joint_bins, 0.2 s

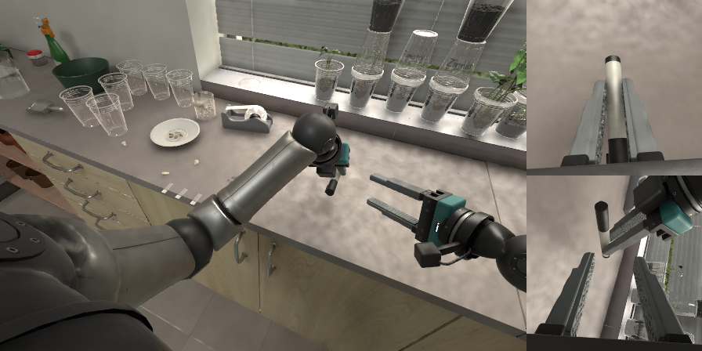R joints 28 34 -41 105 -108 37 -111, 468 32 920, 45 82 -35, 27 24 93, 42. L joints 28 16 -21 99 18 -82 -138, 543 127 866, 61 -11 -79, 20 -94 29, 16. Torso joints 229. Camera 79 44 1282, 60 38 -70, 53 -85 0

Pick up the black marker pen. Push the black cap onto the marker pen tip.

123 148 137 142 145 130 124 133 120 130 113 132 99 139 132 0 128
